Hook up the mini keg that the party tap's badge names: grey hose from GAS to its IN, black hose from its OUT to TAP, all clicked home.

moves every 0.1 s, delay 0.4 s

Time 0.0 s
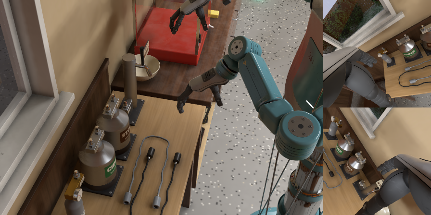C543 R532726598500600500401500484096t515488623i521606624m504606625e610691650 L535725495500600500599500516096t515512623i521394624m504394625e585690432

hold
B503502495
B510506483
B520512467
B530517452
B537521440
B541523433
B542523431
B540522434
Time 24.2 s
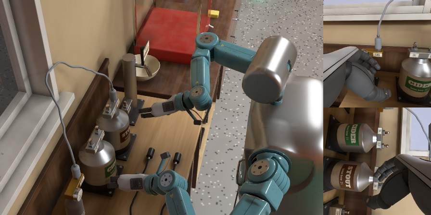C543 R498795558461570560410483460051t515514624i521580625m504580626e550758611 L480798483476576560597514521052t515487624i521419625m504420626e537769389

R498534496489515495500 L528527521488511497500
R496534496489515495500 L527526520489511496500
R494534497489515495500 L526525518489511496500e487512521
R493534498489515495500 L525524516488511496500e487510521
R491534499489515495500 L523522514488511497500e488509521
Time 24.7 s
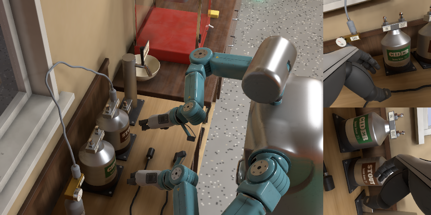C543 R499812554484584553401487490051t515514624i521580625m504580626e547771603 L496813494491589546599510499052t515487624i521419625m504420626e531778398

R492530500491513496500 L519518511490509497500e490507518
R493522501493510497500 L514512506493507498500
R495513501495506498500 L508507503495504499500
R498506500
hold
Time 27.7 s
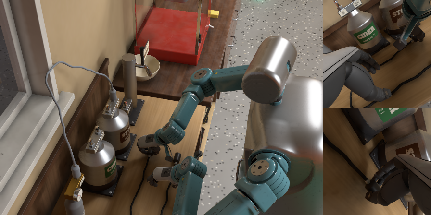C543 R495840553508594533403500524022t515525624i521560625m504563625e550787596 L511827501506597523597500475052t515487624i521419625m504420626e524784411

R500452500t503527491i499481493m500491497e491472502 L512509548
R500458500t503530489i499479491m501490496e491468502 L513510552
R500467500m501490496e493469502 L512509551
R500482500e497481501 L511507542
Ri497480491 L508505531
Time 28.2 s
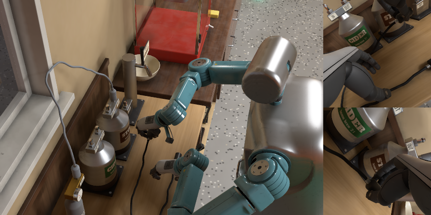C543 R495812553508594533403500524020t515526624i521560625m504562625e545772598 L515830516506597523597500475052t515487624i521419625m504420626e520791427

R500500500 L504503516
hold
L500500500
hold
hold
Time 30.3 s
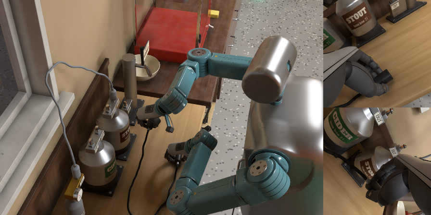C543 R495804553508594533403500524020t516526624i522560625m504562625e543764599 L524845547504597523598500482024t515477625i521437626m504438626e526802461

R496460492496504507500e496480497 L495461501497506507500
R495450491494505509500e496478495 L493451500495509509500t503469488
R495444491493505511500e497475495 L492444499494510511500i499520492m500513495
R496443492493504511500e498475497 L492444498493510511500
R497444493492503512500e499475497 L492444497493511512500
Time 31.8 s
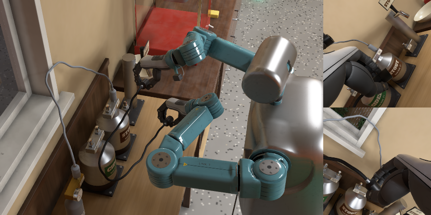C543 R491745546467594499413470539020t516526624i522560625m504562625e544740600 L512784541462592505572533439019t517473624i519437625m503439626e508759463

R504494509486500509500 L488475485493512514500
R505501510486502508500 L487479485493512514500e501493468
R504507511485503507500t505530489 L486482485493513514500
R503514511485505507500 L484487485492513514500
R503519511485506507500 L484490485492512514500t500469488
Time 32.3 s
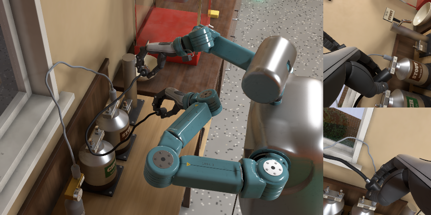C543 R493735549450583475419464546020t516526624i522560625m504562625e549745609 L505765533439579505544538419019t517473624i519437625m503439626e507741448

R503526511486508507500 L483494485493512514500
R503531511486510506500 L483497486493512514500
R502536510486513506500e512532506 L483501487493512513500
R501539509487514506500 L483503488493511512500
R500541508488515506500t502531488 L482506490494510511500
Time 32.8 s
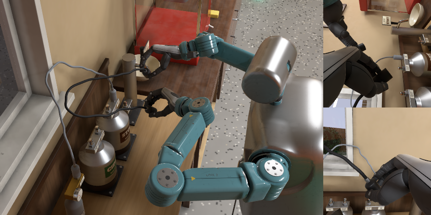C543 R494742554437567461428468562020t518526624i522560625m504561624e555759617 L496758525423562511514534407019t516473624i519437625m503439626e509740430

R499543507489516506500 L483508491495509511500
R499544506490516505500e507533490 L483510492495509510500
R499543506491517505500e506530488 L484511493495509509500
R498543505492518506500e504530484 L485512494495508508500
R497543504492518506500e506536478 L485512495496507508500
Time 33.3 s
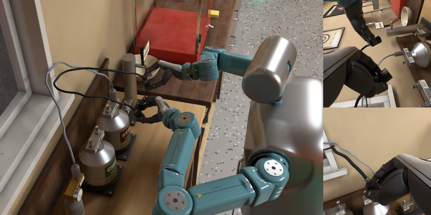C543 R494761559420550466450478584020t518526624i522560625m504561624e560777617 L487759520414546521489523403019t516473624i519437625m503439626e514744415

R497543503493518506500e510542472 L485513496496506508500
R497543503494518506500e514545467 L486513496496506508500
R497543502494519506500t501531488e516543464 L486513497496506507500
R496542502495519506500e517539461 L486513497497506506500t500469488m501512494
R496542502495519506500e518534458 L487513498497506506500
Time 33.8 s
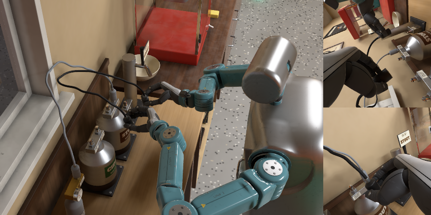C543 R492781562409538483477488597020t518526624i522560625m504561624e563791610 L479764517411536529474514404019t516473624i519437625m503439626e517747409

R496540501496518505500e517528457 L488514498497505506500
R497533500497515504500e514520462 L489511499497504505500
R497524500498511503500e510513470 L492509499498503503500
R499513500499506502500e505507484 L496504500499502502500
Re502503494
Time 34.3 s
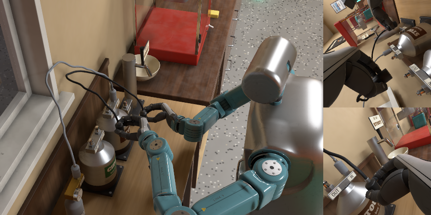C543 R490805565405528514514498599020t517526624i522560625m504561624e573814586 L472771516411526537462503407019t514472624i519437625m503438626e519751406

R500500501
hold
hold
B500496500
B500485500
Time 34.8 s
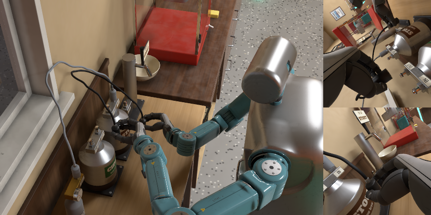C543 R489812565406525524525500597020t516526624i522560625m504561624e575818578 L469774516411524539459499409019t514472624i519437625m503438626e519752406

B500469499
B500456499
B499447499
B499444499
B500447498
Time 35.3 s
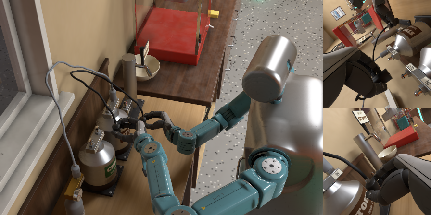C543 R491812571406525524525500597020t516526624i522560625m504562624e577818584 L471774522411524540459500409019t514472624i519437625m503438626e520752412

B500456498
B500469499
B500485500
hold
hold
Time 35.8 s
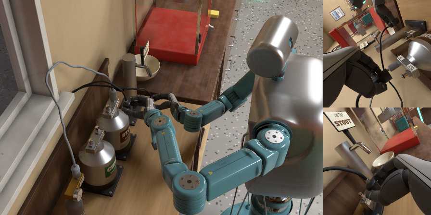C543 R498812600406525524525500597020t515526624i522560625m504562625e584818612 L478774551412524540459499409019t514472624i519437625m503438626e526752440

hold
hold
Rt505530489 Lt503470489m501514494
hold
hold
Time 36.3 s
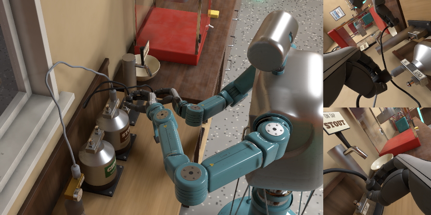C543 R499812602406525524525500597020t514526624i522560625m504563625e585818616 L479774554412524540459500409019t514472624i519437625m503439626e527752444

hold
R489499503e498500494 L489499504500500501500
R477499505500500501500t506531489e494499489 L477499508
R468499507 L468499511500500502500
R465499508500499501500 L465500512501500502500
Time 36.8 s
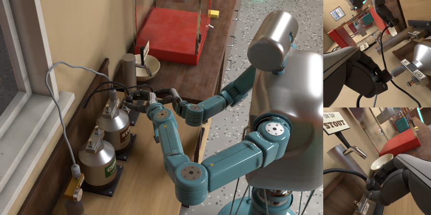C543 R499812603406525524525500597020t515526624i522560625m504562625e585818615 L479774554412524540459500409019t515473624i519437625m503439626e527752444

R463499508499499501500 L464503513501500502500
R463501508 L466508512500500502500
R464504508500500501500 L477511508
R467508508500500501500 L489513504
R477510505 L496513501
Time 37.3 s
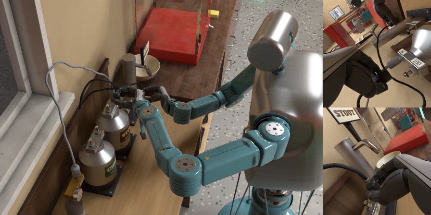C543 R483811606406524524525500597020t516526624i522560625m504562625e578815611 L463774560411521540459499409019t515473624i519437625m503439626e522751453

R488512502e493494498 L499512500501500500500
R496513501e498498501 L501512500504500500500
R499512501 L500515500507500500500
R499513500502499499500 L500519499510500499500
R499514499505499497500e497497500 L498518499513500499500t504468488i501517493
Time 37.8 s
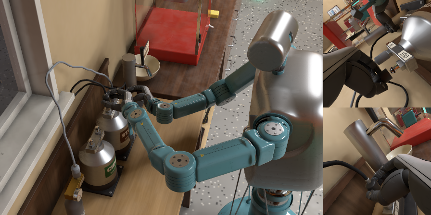C543 R469816609406523524525501597020t516526624i522560625m504562625e570809607 L457780562411520540459499409019t515473624i519437625m503439626e520757457

R498516499508500495500e493494501 L498519498514500499500
R497516500510500494500e491492500 L497517498512501500500
R497518500509500493500e493494498 L496518498509501499500t509468488i499516494m502515492
R496518500508500493500e494495496 L496518499505500499500t510469488i499518493m502514493
R496518499506500494500e495496496 L496519499
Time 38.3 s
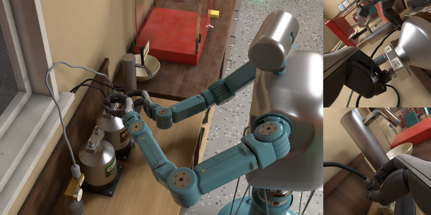C543 R469821609406524525524493597020t516526624i522560625m504562624e569808607 L457785561411512544458516411019t510473624i521439624m503438626e525778457

R496518500503499495500t498529489m500491497e496497497 L495517500499499500500
R497518500e498498498
R497515500498500498500e498498499 L496515499
R497514500497500497500 L496515499498499498500
hold
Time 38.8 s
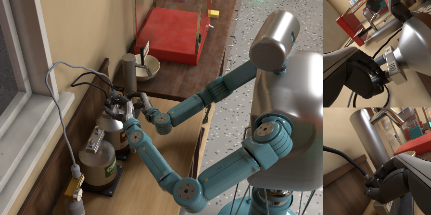C543 R469825609408526529523478595018t524530624i522563626m504562624e566805607 L457787561411506546457524413019t506471623i521439624m504435627e529787459

hold
hold
hold
hold
R497513500498500498500 L496513499497499498500
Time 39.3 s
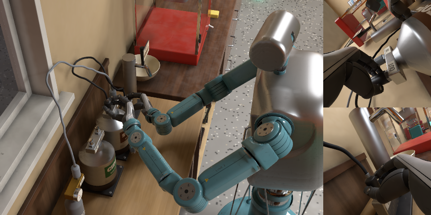C543 R469825609408527528523479595018t525531623i522564626m504563625e565804607 L457787561411506546457523413018t506471623i521439624m504435627e529787459

R498509501494500501500 L497508501491499498500
R499504501489500504500e506506502 L498502502484499497500
R500499502486500506500e510510501 L498497503481499498500
R501496502486500506500e511511498 L498494503481499498500t509469489m500513495
R501496501491500504500e508507498 L498495501488499499500
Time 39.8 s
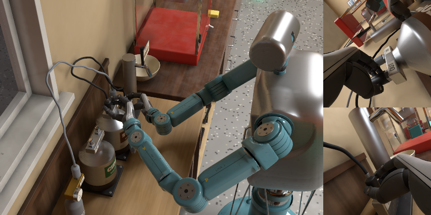C543 R469825609408527528523481595018t525531623i522564626m504563625e565804607 L457787561411507545457522412018t506471623i521439624m504436627e529787459

Rt502529488i498480492 Lt504468488m500510496
R500498500 L498498501499500500500
R500498500500500501500 L498498501t501468487
Rt505530488
R500499501t503516495i500490497m500495498 L498499501t500483495i499510497m500505498
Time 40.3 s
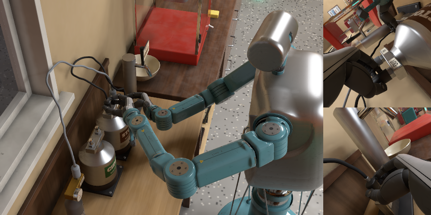C543 R469824609406524523524501597020t518528624i521561625m504563625e569808608 L457785561411520540459499409019t513473624i522438625m504439625e521762457

R500500501t501500500i501500500m500499500 Lt501500500i500501500m500501500
R500501501t500499500i500501500m500501500 L498500501t501501500i500499500m500499500
Rt500499500i500502500m500502500 Lt500501500i500498500m500498500
R505500499t501499500i500502500m500503500 L503500499t500501500i500498500m500497500
R513498497t501499500i500503500m500503500 L512497495t500502500i500497500m500497500
R524495494t500493500i500510500m500508500 L522493490t501507500i500492500m500490500
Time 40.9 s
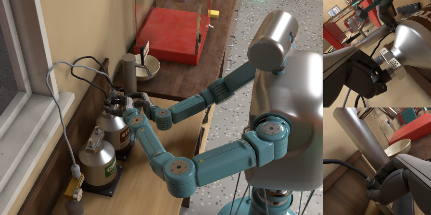C543 R469824610406523523524501597022t517525624i521562626m504563625e569808608 L457785562411520540459499409022t513475624i522437625m504439626e521762457

R534490491t498491500i500512500m500510500 L532489486t502510500i500490500m500488500
R541486490t498494500 L539486483t501506500
R544482490t499499500 L542483481t501501500i499495500
R540481490t499501500 L538483483
R531484492 L529485487
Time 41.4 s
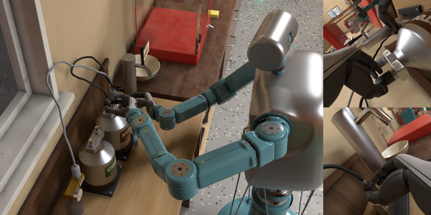C543 R476822608406523523524501597034t517520624i521570626m504570625e575812611 L463783559411520540459499409034t514480624i522431625m504431626e524761451

R520490495 L518491492
L508496497
hold
L499500500
R500500500
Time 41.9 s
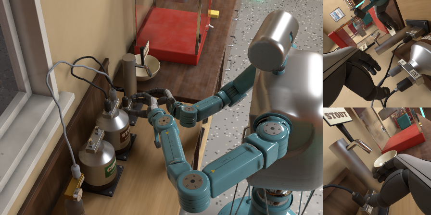C543 R494813603405523523524501597044t515517624i521576626m504576625e584818614 L481776551411520540459499409044t515483624i521424625m504424626e530757441

hold
hold
hold
hold
hold
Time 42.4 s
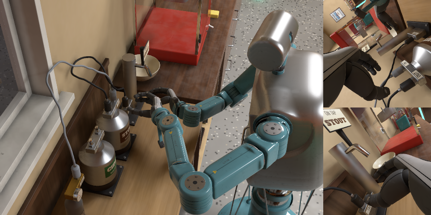C543 R496812603406523523524501597044t515517624i521576626m504576625e585818615 L483775550411520540459499409044t515483624i521424625m504424626e531756439

hold
hold
hold
hold
hold
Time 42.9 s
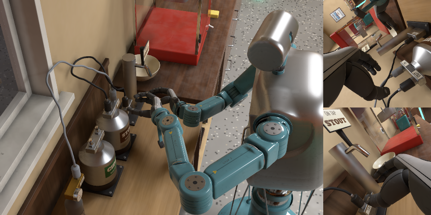C543 R496812603406523523524501597044t515517624i521576626m504576625e585818615 L482775550411520540459499409044t515483624i521424625m504424626e531756439

done
